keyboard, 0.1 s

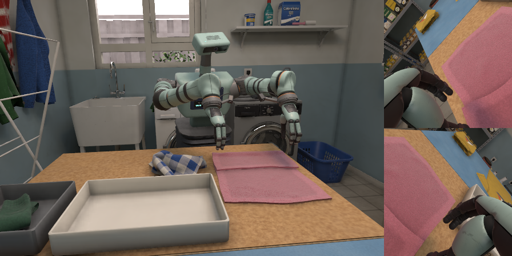R 80 243 733, -1 100 4, 12 4 -99, 48, tips 13 9 104, 18 70 105, 3 70 106. L 316 242 758, -1 100 4, -11 -4 99, 47, tips 13 -9 104, 18 -70 105, 3 -70 105. Base. Camera 1161, -1 25 97, 100 2 0

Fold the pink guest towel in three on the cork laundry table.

R> a1 r1 w1 L> r1 w1 x1 B 4 1 -0.1
